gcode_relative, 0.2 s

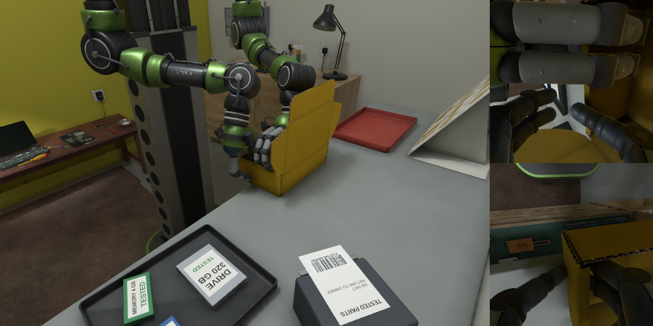R 380 -100 28, 14 22 -96, -4 97 22, 5, tips 0 -11 144, 12 11 145, -12 11 145. L 436 -103 82, 11 -88 -47, 17 48 -86, 14, tips 0 8 139, 12 -24 146, -12 -24 146. Base. Camera 794 -556 435, -59 62 -52, 74 68 -3

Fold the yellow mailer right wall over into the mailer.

T1 G91 G1 X0.0 Y0.0 Z0.0 A0.0 B0.0 C0.0 S0.0
T1 M100 (thumb) 0.0 6.3 -4.5
T1 M100 (index) 0.0 -5.1 -2.8
T1 M100 (middle) 0.0 -5.2 -3.6
T2 G91 G1 X-0.1 Y-0.1 Z23.5 A0.0 B0.0 C0.0 S64.6
